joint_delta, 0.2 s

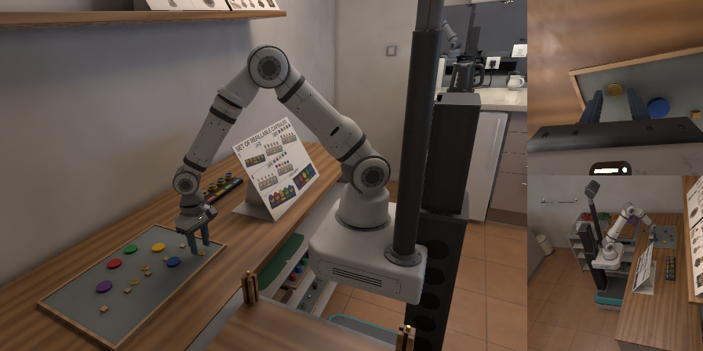R joints -34 35 110 0 36 40, 478 282 36, -1 0 -100, 11 99 0, 39. Torso joints 484. Base. Camera -134 900 625, 47 -79 -40, -87 -48 -8

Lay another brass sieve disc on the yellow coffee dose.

R499513503495481500500
